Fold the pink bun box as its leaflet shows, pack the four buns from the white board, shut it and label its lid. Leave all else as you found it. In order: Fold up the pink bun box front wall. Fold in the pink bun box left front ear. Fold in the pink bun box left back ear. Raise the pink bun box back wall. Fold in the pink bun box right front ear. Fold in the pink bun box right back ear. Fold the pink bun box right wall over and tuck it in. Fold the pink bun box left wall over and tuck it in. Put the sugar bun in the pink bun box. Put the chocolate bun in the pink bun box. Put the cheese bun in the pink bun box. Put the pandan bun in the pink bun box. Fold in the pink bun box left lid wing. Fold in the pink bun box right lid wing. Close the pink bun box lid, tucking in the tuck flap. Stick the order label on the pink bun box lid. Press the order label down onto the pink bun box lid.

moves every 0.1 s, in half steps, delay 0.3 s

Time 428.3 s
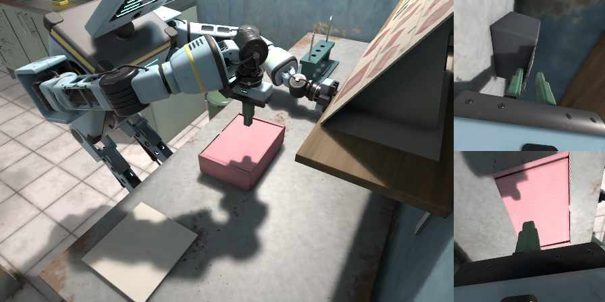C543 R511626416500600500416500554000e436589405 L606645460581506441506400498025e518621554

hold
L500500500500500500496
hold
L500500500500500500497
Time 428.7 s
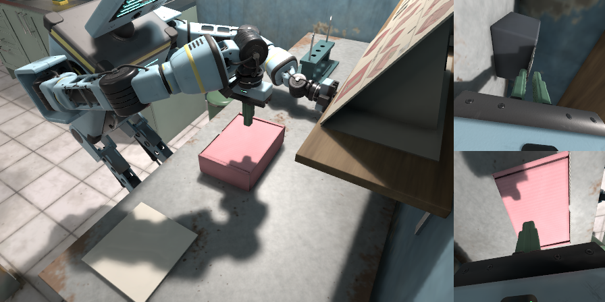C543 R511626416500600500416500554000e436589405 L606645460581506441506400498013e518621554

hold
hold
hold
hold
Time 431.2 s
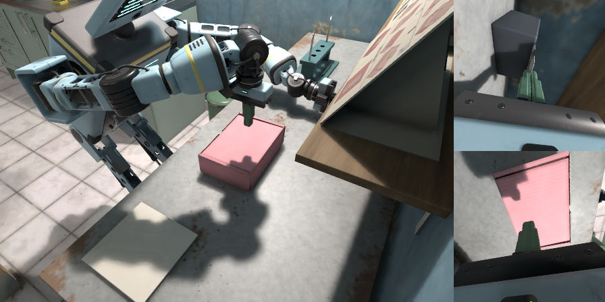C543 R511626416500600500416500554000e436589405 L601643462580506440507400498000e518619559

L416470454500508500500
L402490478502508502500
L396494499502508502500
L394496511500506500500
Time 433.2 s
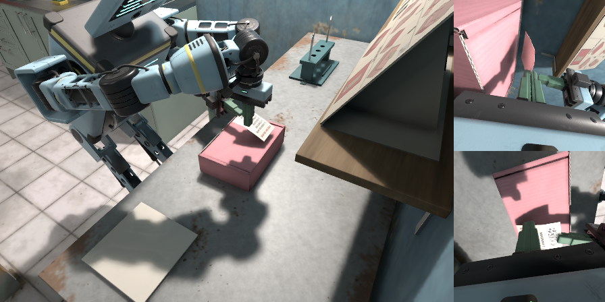C543 R511626416500600500416500554000e436589405 L501633432562510422509401495000e516610533

hold
hold
hold
hold
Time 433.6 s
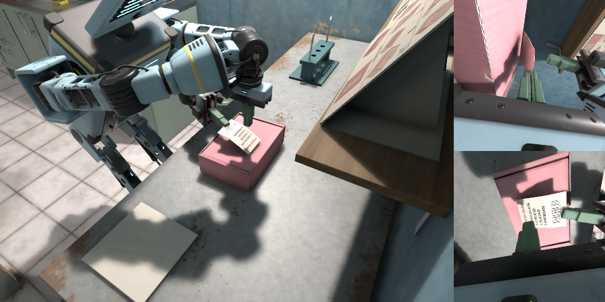C543 R511626416500600500416500554000e436589405 L494634426561510421509401494000e513611524

hold
R502518498 L507520495500492500500
R507538497500498500500 L514540493500484500500
R509556496 L510542492500488500500
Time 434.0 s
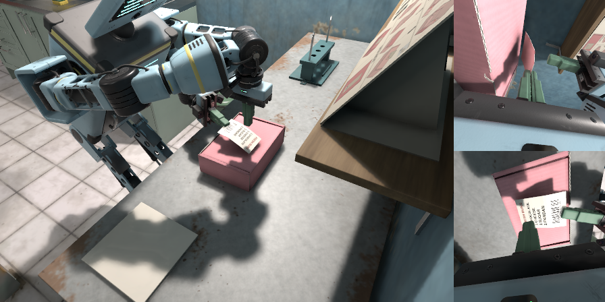C543 R511626416500600500416500554000e436589405 L494634426560510421509401494000e513611524

R509562496500496500500 L503530496
R509562496 L500516502
R509560496500498500500
R507550497
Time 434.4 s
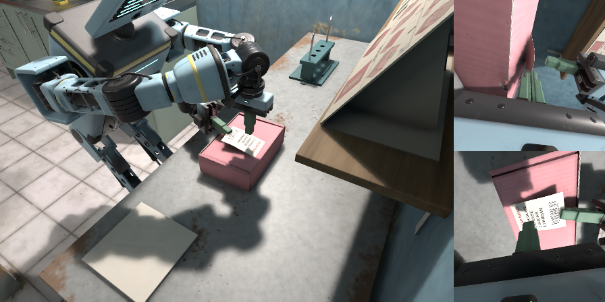C543 R512637415500600500415500553000e437595404 L496641424566510426509401495000e512617520

R502538498
R500520500
Re498500498
hold
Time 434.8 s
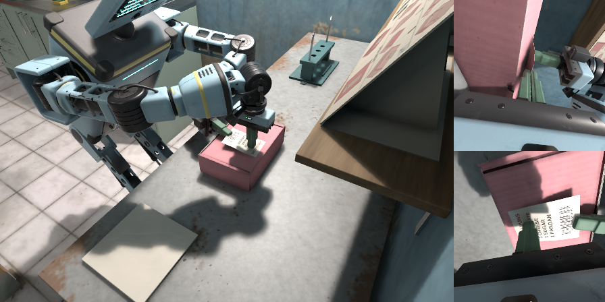C543 R514647414500600499414500552000e438601403 L496642425566510426509401495000e512618521

hold
R500512500
hold
L500500500502500498510
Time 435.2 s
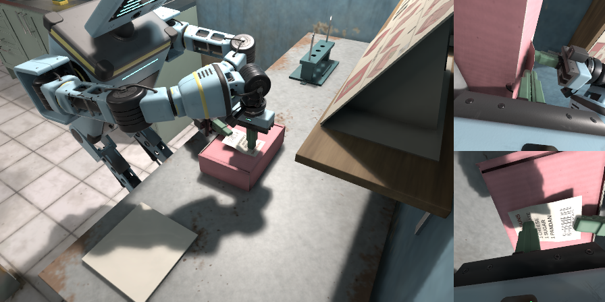C543 R514647414501600499414501552000e438600403 L496642425566510426510401496000e512618521

L500498500
L500496498
L500496498
L498498502500500502500
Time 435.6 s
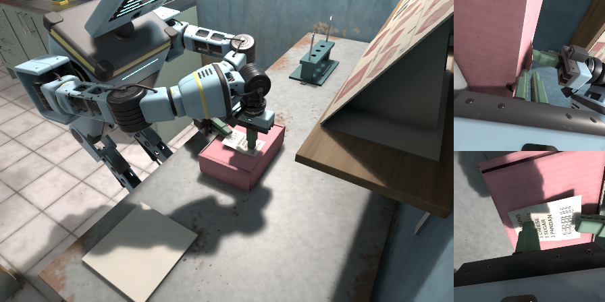C543 R514647414501600499414501552000e438600403 L496642425566510426509401495010e512618521

L483498513504500509500
R500510502 L470494528509500516500e505486507
R493498503 L494478548513500525500e515470538
R486488509 L527462565514498530540e529458579
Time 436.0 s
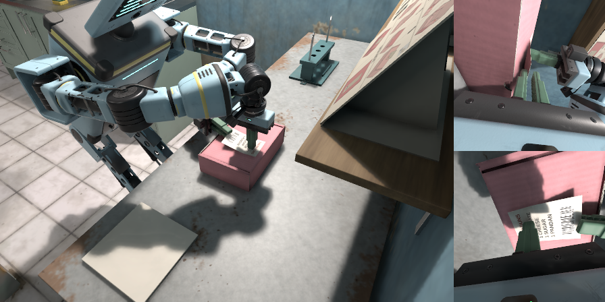C543 R514647414500600499414501552000e438600403 L495641426566513426512401493010e512617521

R470486518 L550454574514500530540
R460494524 L560456574513500527540
R468514516 L565460571512500523540
R486526507 L568462567512500523531e503464615
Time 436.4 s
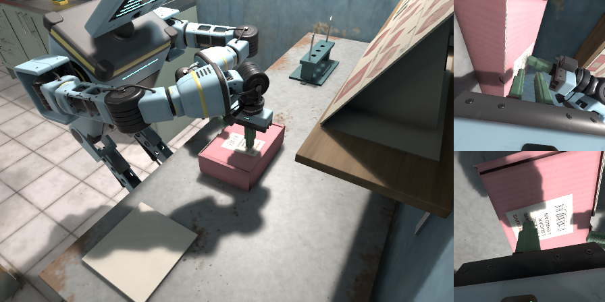C543 R510645417500600499414500552000e436599400 L498634438562533428531406484034e516610535

R498520502 L572464566512500521500e495466611
R500512502 L576466567510500519500e489476604
R493498503 L579470563509500518500
R486486509 L582472560507500516500
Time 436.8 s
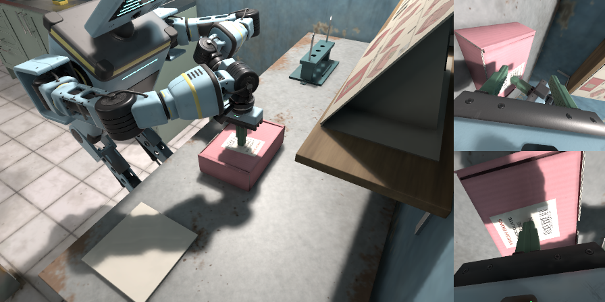C543 R506647419501600499414501552000e433600396 L513626453555549432545414475080e517602560

R468486518 L584476558506500511500
R454494527 L585476554505500507500e481496553
R465514519 L575482542503500505500e485498542
R486526507 L561488531e488496526
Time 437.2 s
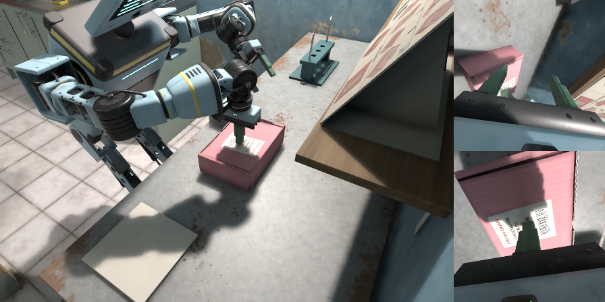C543 R503646421500600500414500552000e431599394 L531620467549558435555422471080e513601579

R498522502e498504498 L536494516e496502511
Le500502502
hold
hold
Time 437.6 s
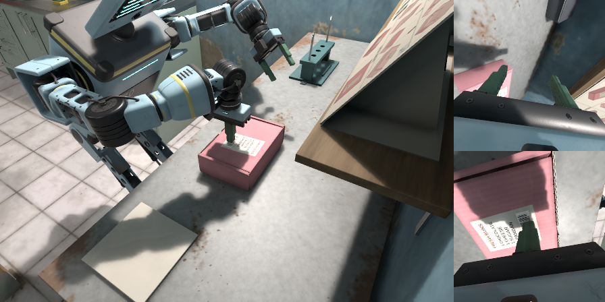C543 R498648424501600500415501552000e429600391 L544617474547560436556423469080e511600585

L500502500
hold
R500510500
R498486500502504498500
R496458497503508495540
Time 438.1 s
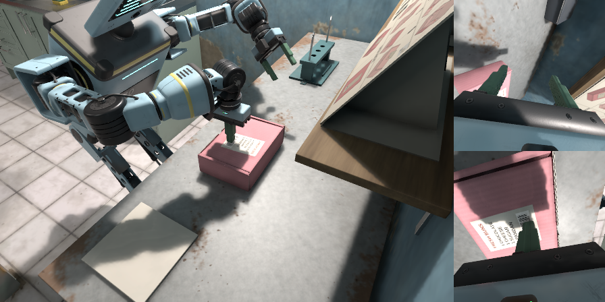C543 R498648424501600500415501552000e429600391 L544617474548560436556423469080e511600585

R493426486504516489540
R486414477505520487540
R478420459507522487540
R471430443507520487540e445472460
R464444429506518489532e436478456
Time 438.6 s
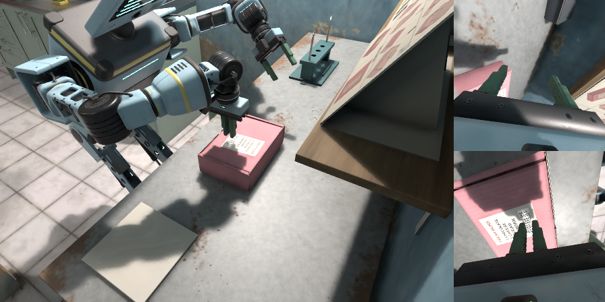C543 R497637422507600502419504559026e424595387 L544617474548560436556423470080e511600585

R459456424504516489500e432488455
R457468420504516491500e431500457
R457474420504514491500e434502462
R463484431503510495500
